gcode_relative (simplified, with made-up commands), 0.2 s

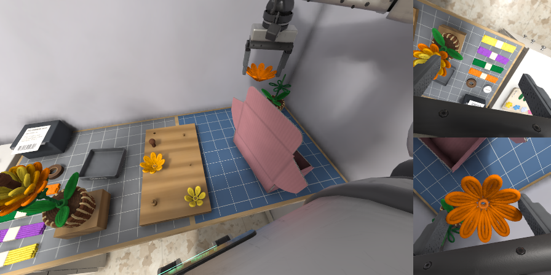R 482 -372 1041, 0 0 -100, 49 87 0, 95. L 266 360 1156, 0 0 -100, 0 100 0, 110. Base. Head -22 52. Camera 110 -29 1299, 57 -24 -78, -38 -92 0

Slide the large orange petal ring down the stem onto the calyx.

T1 G91 G1 X-3.4 Y-25.9 Z-5.0 A-0.2 B-0.1 C0.9 S91.1
